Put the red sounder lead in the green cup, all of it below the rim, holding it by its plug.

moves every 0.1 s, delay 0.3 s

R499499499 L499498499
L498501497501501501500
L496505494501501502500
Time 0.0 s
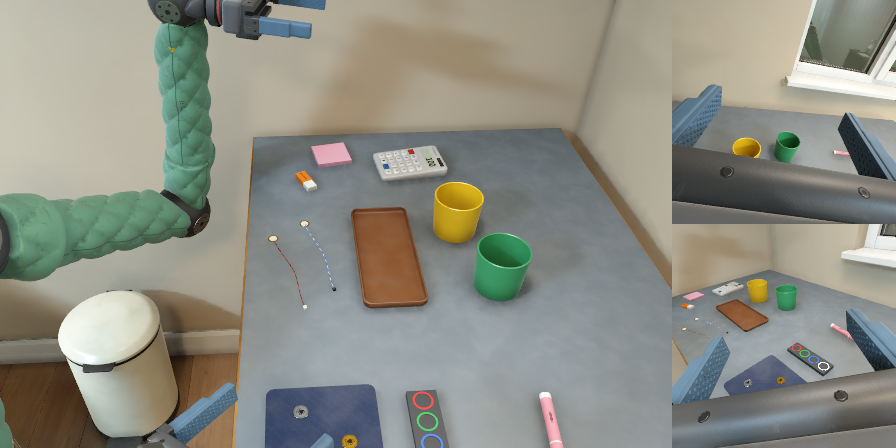C540 R489627330560512579580481442110e438720214 L495587475599507485485498401110e419703506

L494513489503503505500
L493521484505505507493
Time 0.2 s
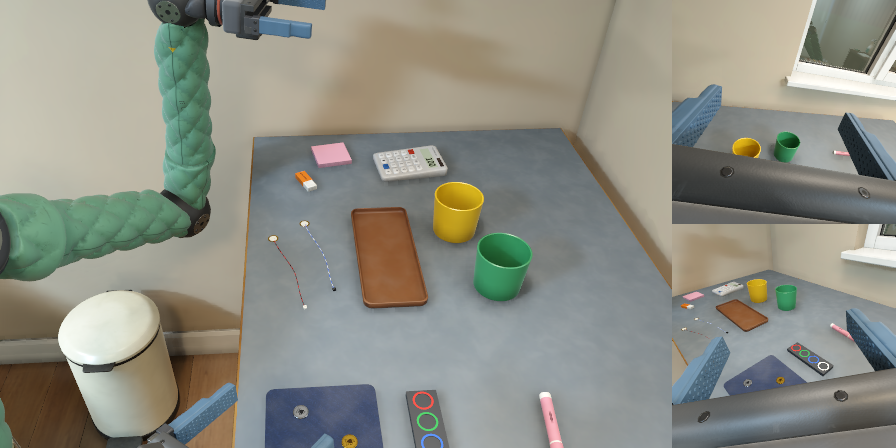C540 R489627330560513579580481442110e438720213 L495587475599507485485498401110e419703506

L491530478506507510500
L489538474507509513491
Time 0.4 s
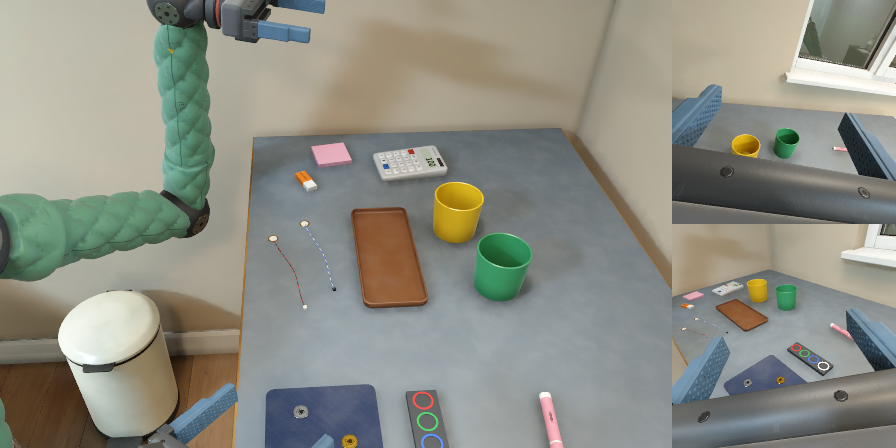C540 R489627330560513579580481442110e438720213 L495589473598509484484499401110e419703506

L488542472509510515500
L489543473509510515490
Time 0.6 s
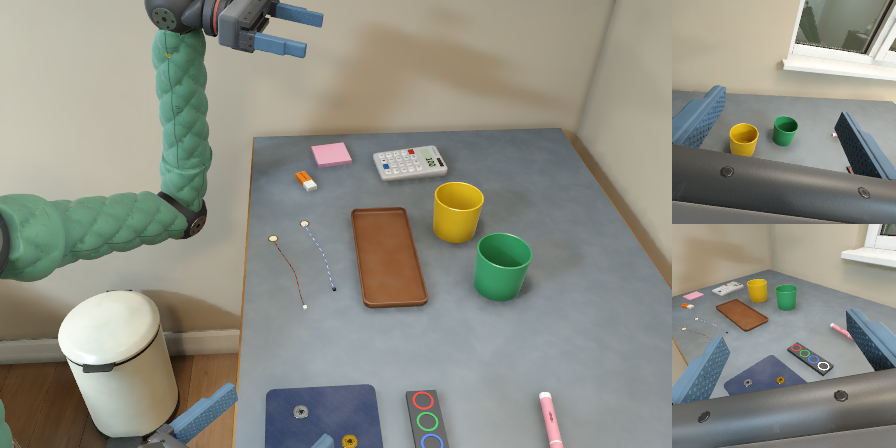C540 R489627330560513579580481442110e438720213 L493594470597516480480502402103e417704506

L489545472509510515500
L490544473508509514490
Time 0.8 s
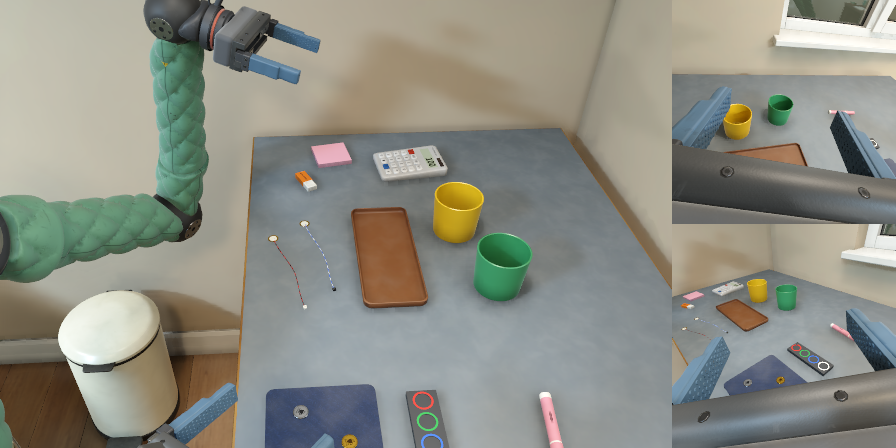C540 R489627330560513579580481442110e438720213 L491603464593526475473505404094e414706506

L491545474508509515500
L491545475509510515490
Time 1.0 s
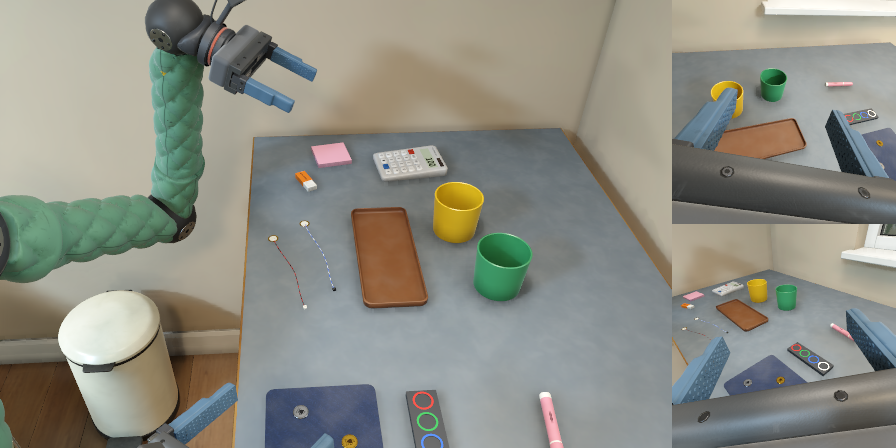C540 R489627330560513579580481442110e438720213 L489612459588538471466508406084e411707506

L492545476509510515500
L493544477508510515492
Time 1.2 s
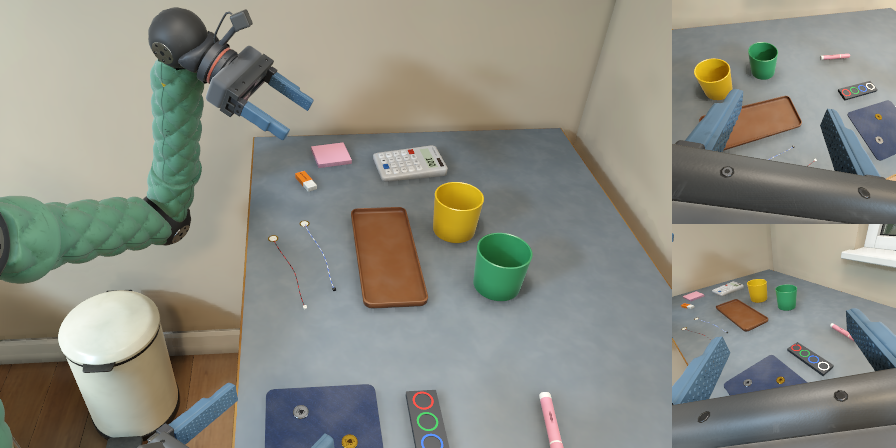C540 R489627330560513579580481442110e438720213 L488622453582548468459509409074e408709506

L495545477509510515500e489500505
L496546478509510514495e487493508
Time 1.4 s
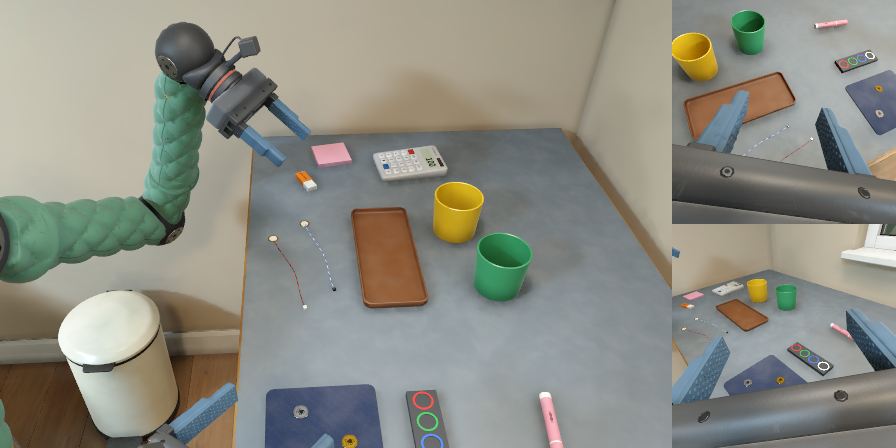C540 R489627330560513579580481442110e438720213 L486631448574558466452510413064e404710507

L497545480509509514500e474473524
R498498499 L497545481508509515500e473461530
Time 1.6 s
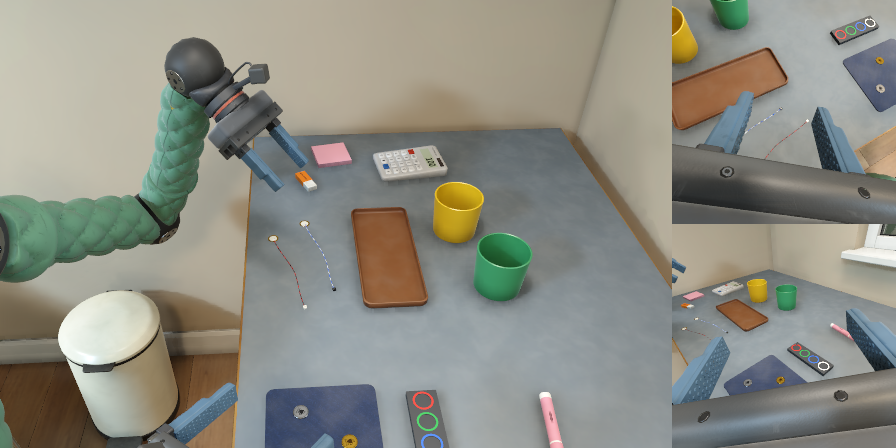C540 R489627330560513579580481442110e438720213 L485639445567565465446510416056e401710508

L498544483508510515500e485464523
L500542484508509513500
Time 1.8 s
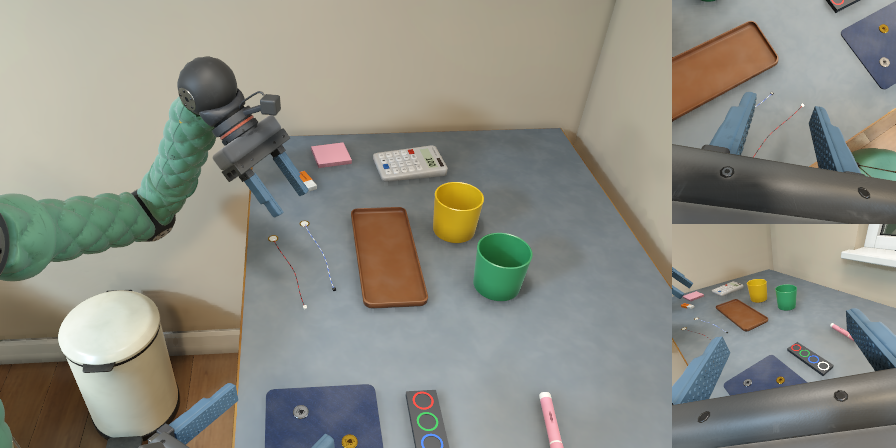C540 R490627330560513579580482442110e439720214 L485651439555576465438509422051e399709509

L502538487507508512500
L502531490506506510500
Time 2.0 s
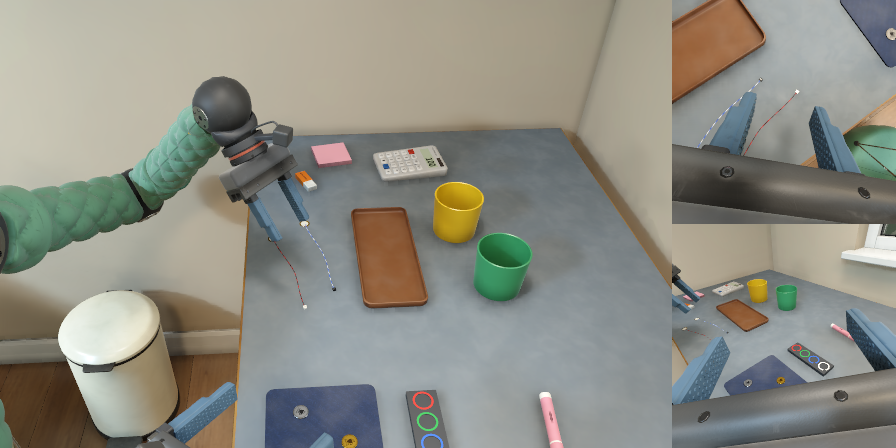C540 R489627330560513579580481442110e439719214 L484661435544584467432506427051e393701515

L501521493504505507500
L500512496502503504500
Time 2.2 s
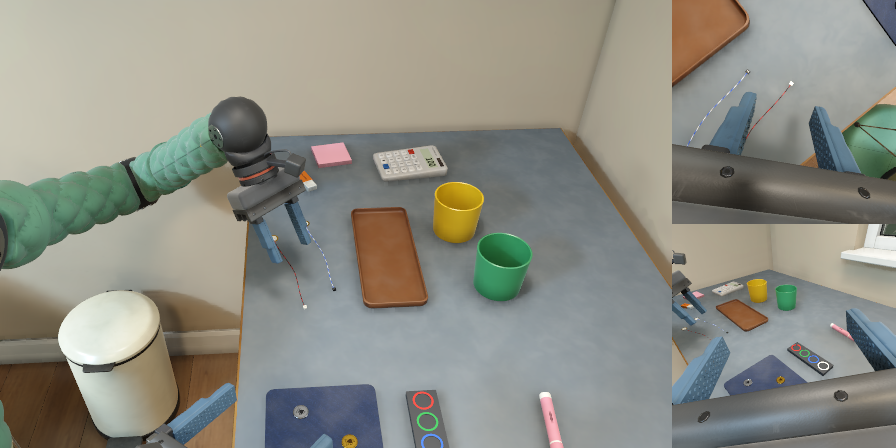C540 R489627330560513579580481442110e438719213 L485668433536588468428504431051e392695518

L500506498501502502500
hold
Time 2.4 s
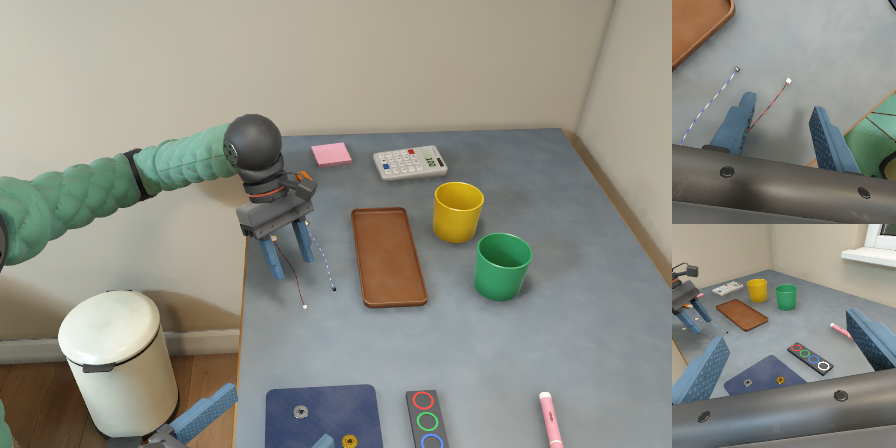C540 R490627330560513579580482442110e438719213 L486677431526592471424501435051e393691520

hold
hold
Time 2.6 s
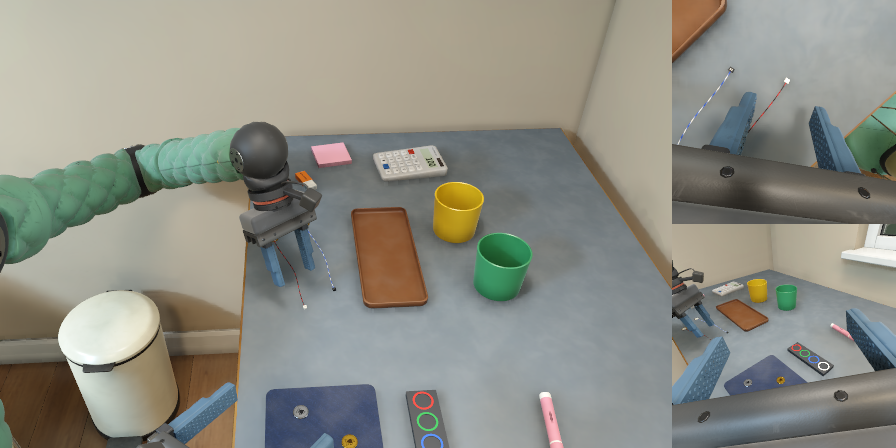C540 R489627330560513579580481442110e438719213 L486679430523593472423500436051e394689521

hold
L499498499
